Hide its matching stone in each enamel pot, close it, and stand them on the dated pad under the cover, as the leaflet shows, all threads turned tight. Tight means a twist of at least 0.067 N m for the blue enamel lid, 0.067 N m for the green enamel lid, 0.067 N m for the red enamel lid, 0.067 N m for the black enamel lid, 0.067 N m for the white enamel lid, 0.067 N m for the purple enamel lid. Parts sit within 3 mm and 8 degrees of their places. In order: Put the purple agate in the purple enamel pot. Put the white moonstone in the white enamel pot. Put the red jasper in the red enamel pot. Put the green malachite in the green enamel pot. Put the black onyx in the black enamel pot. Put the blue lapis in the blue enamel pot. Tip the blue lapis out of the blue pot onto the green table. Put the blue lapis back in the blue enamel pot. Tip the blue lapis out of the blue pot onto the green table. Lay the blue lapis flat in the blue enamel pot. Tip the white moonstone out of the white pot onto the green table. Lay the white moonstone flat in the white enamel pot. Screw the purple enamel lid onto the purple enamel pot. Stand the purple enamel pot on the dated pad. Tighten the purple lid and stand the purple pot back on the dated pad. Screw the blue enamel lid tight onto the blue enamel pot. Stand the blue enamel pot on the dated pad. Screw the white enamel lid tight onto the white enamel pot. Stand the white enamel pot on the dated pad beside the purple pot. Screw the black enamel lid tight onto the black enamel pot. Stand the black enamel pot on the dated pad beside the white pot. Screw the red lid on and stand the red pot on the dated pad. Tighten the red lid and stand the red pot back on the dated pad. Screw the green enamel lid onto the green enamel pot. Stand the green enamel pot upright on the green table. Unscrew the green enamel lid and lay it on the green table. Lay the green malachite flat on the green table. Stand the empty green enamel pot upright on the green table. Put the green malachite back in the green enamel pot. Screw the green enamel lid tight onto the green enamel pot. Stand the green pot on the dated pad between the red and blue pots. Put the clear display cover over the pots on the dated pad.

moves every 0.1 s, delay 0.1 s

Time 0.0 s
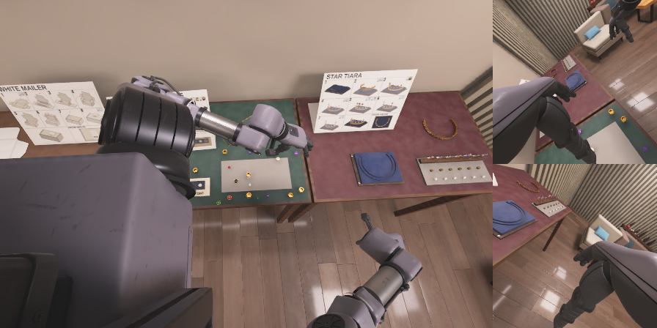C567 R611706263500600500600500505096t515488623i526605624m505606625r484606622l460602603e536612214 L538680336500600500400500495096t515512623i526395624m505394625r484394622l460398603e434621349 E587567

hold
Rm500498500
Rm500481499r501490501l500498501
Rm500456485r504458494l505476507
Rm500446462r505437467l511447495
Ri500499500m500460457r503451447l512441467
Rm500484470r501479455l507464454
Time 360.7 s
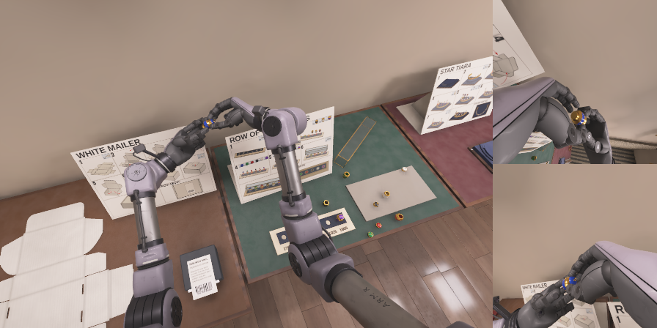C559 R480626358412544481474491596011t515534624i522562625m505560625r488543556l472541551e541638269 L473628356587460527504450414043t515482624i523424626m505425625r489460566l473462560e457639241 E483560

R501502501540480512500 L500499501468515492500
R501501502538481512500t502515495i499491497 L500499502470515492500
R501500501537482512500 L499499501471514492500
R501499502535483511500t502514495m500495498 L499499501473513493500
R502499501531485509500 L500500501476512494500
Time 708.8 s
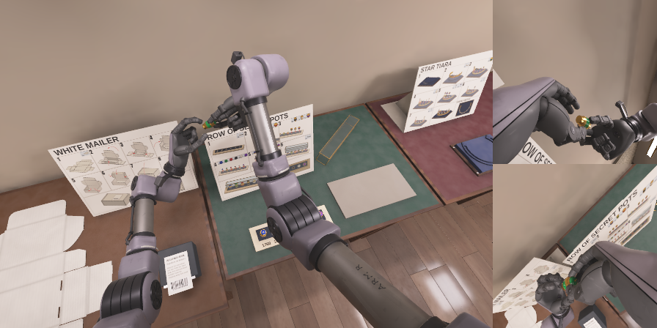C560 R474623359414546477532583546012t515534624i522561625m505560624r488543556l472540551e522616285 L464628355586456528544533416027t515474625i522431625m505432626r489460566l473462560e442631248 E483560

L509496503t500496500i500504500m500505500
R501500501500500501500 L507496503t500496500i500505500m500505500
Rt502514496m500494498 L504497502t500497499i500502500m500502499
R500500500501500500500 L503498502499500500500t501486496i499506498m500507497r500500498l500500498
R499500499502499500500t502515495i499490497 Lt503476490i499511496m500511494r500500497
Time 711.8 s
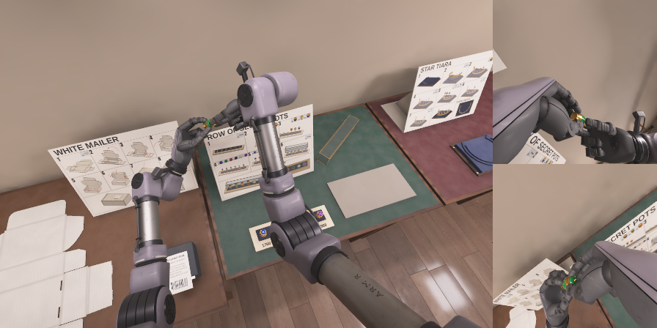C560 R474623359413545479518569570011t515534624i522561625m505560624r488543556l472540551e524623279 L467626357586458528536512407011t514466624i522440625m505439625r488457556l472460551e447636242 E483560

R499501499508496502500 L502500500494503498500
R498501499508496503500 L502500500494504498500
R498500499507496502500 L501500500495503498500
R498500499505497502500t499517494i499488496 L502500500496502499500
hold
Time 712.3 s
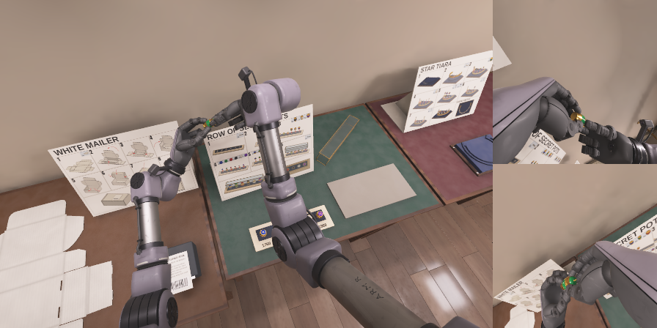C560 R475623359413545479512560579011t515534624i522561625m505560624r488543556l472540551e525626277 L467626356586458528532503405011t514466624i522440625m505439625r488457556l472460551e448637241 E483560

R499500500
hold
hold
Lt506485495
hold
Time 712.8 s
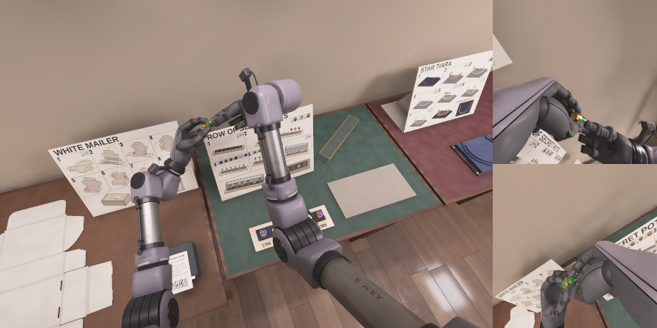C560 R475624359413545479511559580011t514534624i522561625m505560624r488543556l472540551e525626277 L467626356586458528532501405011t514466624i522440625m505439625r488457556l472460551e449638240 E483560

hold
R498499500506498502500 L501500500496502499500t502492498i500504499m500505498
R498500500511495503500 L501500500492504498500t499500500i500501500m500500501
R498500499516492505500 L502500500488506496500m500501500
R498500499520490506500t502517494 L502500500484508495500
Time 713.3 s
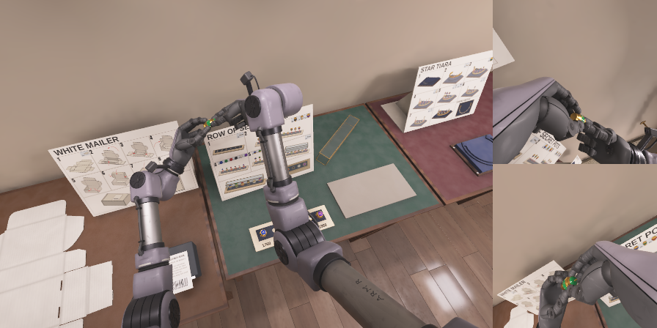C560 R475624359413545479506552585011t513534624i522561625m505560624r488543556l472540551e526628276 L467626356586459528529494404014t515467624i522440625m505437626r488457556l472460551e449638240 E483560

R499500499524488507500 L501500500481509495500i500501500m500502499
R499501499527487508500t505516495m500492497 L500500500479510495500
R500501500529486508500t505514496i499490497m500494498 L501500501478510494500t501496499m500502499
R501501500531485509500t504516495i499489496m500493497 L501499501476511493500i500502499
R501500500532485510500 L501500501476512493500t502495499
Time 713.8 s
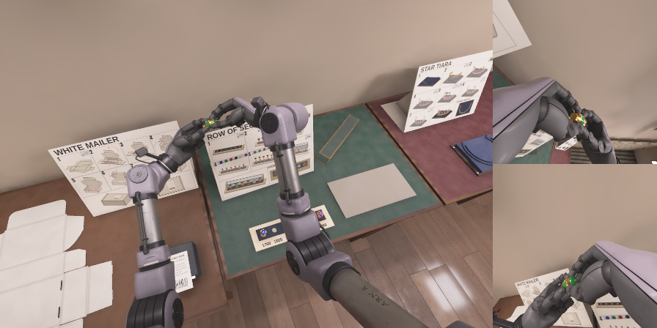C560 R474624358412543479481508598011t515534624i522561625m505560624r488543556l472540551e534635271 L467626357587460528511459409016t513468624i522438626m505438626r488457556l472460551e451638240 E483560

R500501500534484510500t502514495i499490496m500495497 L500499501474513493500t502494499i500503499m500502499
R500501500534484510500t502516494i499489496m500494497 L499499501474513494500i500503499m500503499
R500501501534483510500t502516495m500494498 L499499501474513494500t502493498
R501501501533484510500t502518494i499488496m500493498 L500500501475512493500t502492498
R501500501532485509500t502519493i499487495m500492497 L500499501476512493500t502492498i500503499
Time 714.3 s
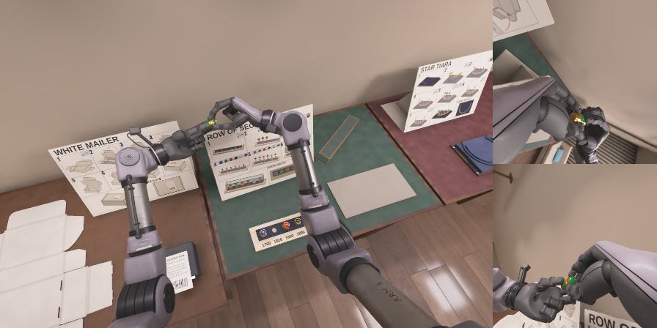C560 R474624358411541478458449575011t515534624i522561625m505560624r488543556l472540551e546636274 L467626357588461527486424437015t514468624i522439625m505438625r488457556l472460551e447632247 E483560

R501501500531485509500m500493497 L500500501477512494500t502491498i500504499m500503499
R500500501529486508500t501515495i499489496m500496498 L499499501479511495500t503491498
R500499501525487507500t501516494i499489496 L500500500481510495500t502491497m500505498
R500499501523488506500t502517494m500495497 L500500500483509496500
R500500501518491505500 L500500500486507497500m500506497
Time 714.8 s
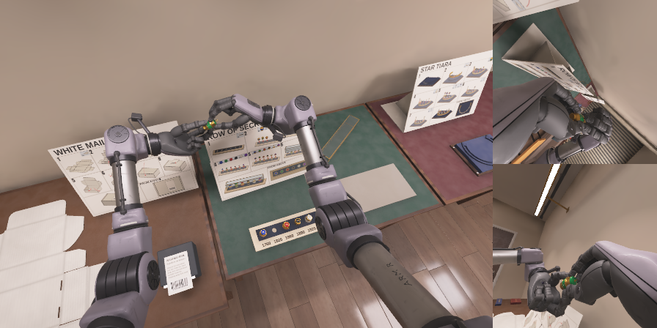C560 R474624359411539477455416530011t515534624i522561625m505559624r488543556l472540551e550626287 L467626357589461525467409474014t515467624i522439625m505437626r488457556l472460551e441621257 E483560

R500500500514493504500i499488496 L500500500489505498500m500507497
R500500499508496502500t501518494 L500500499494503498500t500491497
R500500500503498500500 Lt500496500i500501500m500504499r500503510l501503509
Lt500494498i500503499m500505498r500502508l501502507
Lt501491498i500504499m500506498r500500503l500500502
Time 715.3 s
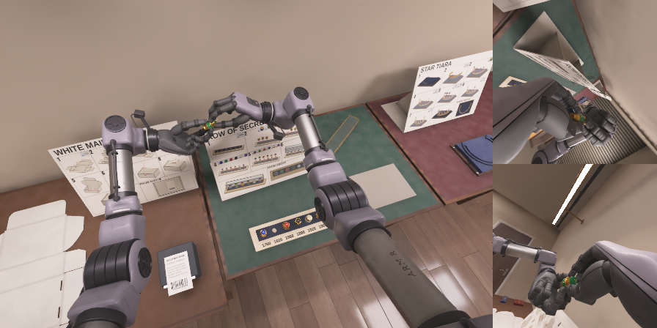C560 R474624359411538476459410511011t515534624i522561625m505559624r488543556l472540551e548616294 L467626357589461525463408488014t515467624i522439625m505437626r489460561l473462556e439614261 E483560

Lt500494498i500503499m500505498r500499497
L500500500501500501500t500498500i500501500m500502500r500500498l500500499
R500500500499500499500 Lt500501500i500499500m500499500r500501500
R500500500498501499500 L500500500501499501500t500501500r500501501l500501501
R500500500497502499500t502511497i499491497m500497499 L500500500502499500500t500501500i500499500m500499500
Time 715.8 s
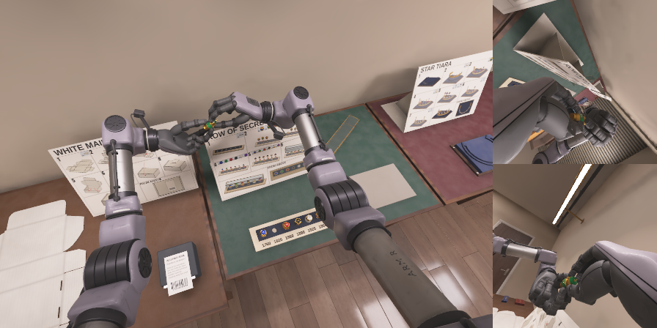C560 R474624359411539476458410512011t514534624i522561625m505560624r488543556l472540551e548616294 L467626357589462524464408487016t516468624i522438625m505435626r489460561l473462556e439614261 E483560

R500501499493504498500 L500500499506497501500t500501500i500499500m500499500
R500500500488506497500 L500500500510495503500t500504500i500497500m500497500
R500500499481509495500 L501501499514493504500t500506500i501494500m500495499r500500502l500500501
R500500499476511493500 L500500500518491505500m500497499r500500503l500500502
R499500498472514492500 L500500499522490505500i500497500r500500503l500500502
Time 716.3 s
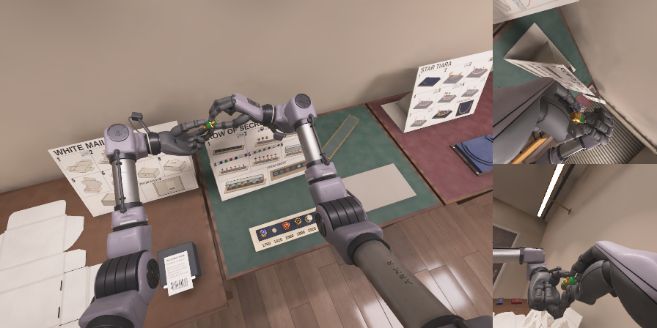C560 R474624359411539477455418535012t514533624i522561625m505560624r488543556l472540551e550625288 L467626357589462525470410469026t515472624i522433625m505431626r489460563l473462557e441620257 E483560

R499500499468516492500t502515495i499490497m500496498 L500500499524488506500r500500502l500500502
R499499499465518491500t502517495m500495498 L500501499527487507500t500501500m500501500
R500499499462519490500t503517494i499489496 L500500499528486507500r500500501
R499498500460520489500 L500500500530485508500
R499499500460520489500t503515495 L500501500531485508500
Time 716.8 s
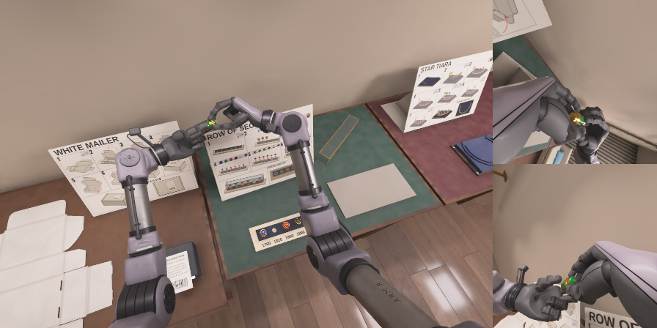C560 R474624358411541478463464586011t514534624i522561625m505560624r488543556l472540551e546637273 L467626357588461527492432427028t515474624i522431625m505432625r489460565l473462559e447632247 E483560

R499499501459520488500 L501501500531485508500
R499499501459520488500 L501501499531485508500
R499498501459520488500 L501501499530485508500
R499499500460519488500 L500501500530485507500
R499499500462518488500 L500501500528486507500
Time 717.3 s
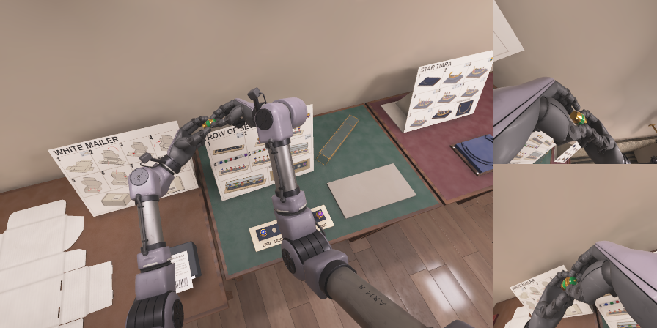C560 R474623359412543480496537593011t515534624i522561625m505560624r488543556l472540551e531633272 L468626356587459528522481404028t515475624i522431625m505432625r489460566l473462559e451638240 E483560

R499500501465516489500 L500501501526488507500
R499499501468514490500 L500501500523489507500
R499500501473512492500 L500500500520490506500
R500499500478510493500 L500501500517492505500
R500500500482508494500 L499500500514494503500
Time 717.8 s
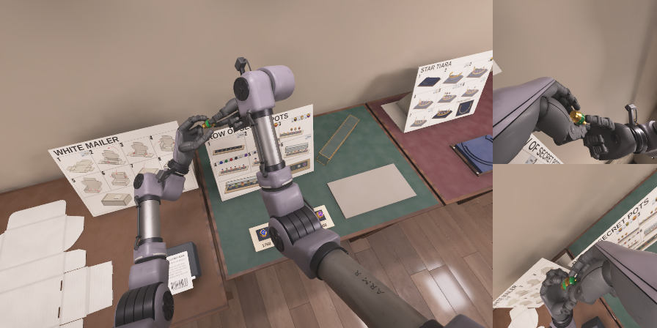C560 R474623359413545478528580554011t515534624i522561625m505560624r488543556l472540551e523619283 L468627356586457528542526413028t515475624i522431625m505432625r489460566l473462559e445633245 E483560

R500499500490504497500 L499499500508497502500
R500500500t502510497i500492497m500498499
hold
L500500500500500500500
Rt502511497i499491497m500497499
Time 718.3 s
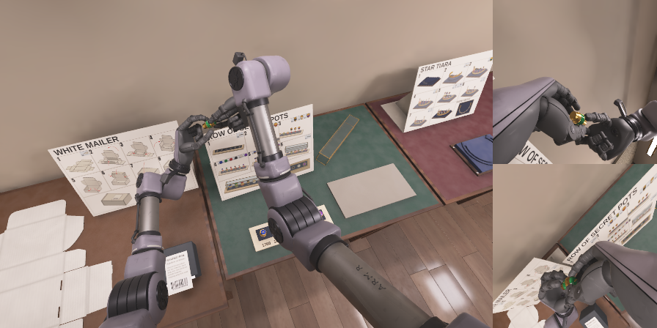C560 R474623359414545477532583545012t515534624i522561625m505560624r488543556l472540551e522616285 L467627356586457528544533416028t515475624i522431625m505432625r489460566l473462559e444631248 E483560

Rt502512496m500496499
hold
hold
R500500500500498499500 L501500501t500497500i500503500m500504500
R500499501500496498500 L501500501499501499500t500496500i500505500m500505500
